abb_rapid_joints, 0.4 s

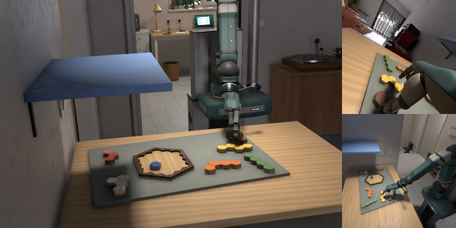R joints 16 4 139 -13 9, 510 -106 59, 25 3 -97, 89 -39 22, 53, tips 15 0 125, 15 93 126, 6 44 73. Torso joints 564. Base. Camera 1664 -515 531, -94 15 -31, 17 98 -4
MoveAbsJ [15.8,3.5,139.3,-13.0,9.4], vmax, fine, tool0;
g_MoveTo 53.0;
Set_thumb [15.1,0.4,125.3];
Set_index [14.9,92.9,126.0];
Set_middle [6.1,43.8,73.2];
Set_torso [563.6];
Set_base [0.0,0.0,0.0];

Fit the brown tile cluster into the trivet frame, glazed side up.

MoveAbsJ [16.1,-1.8,143.4,-2.9,23.0], vmax, fine, tool0;
g_MoveTo 47.4;
Set_thumb [14.9,4.1,125.3];
Set_index [14.8,88.3,125.9];
Set_middle [6.1,43.8,70.4];
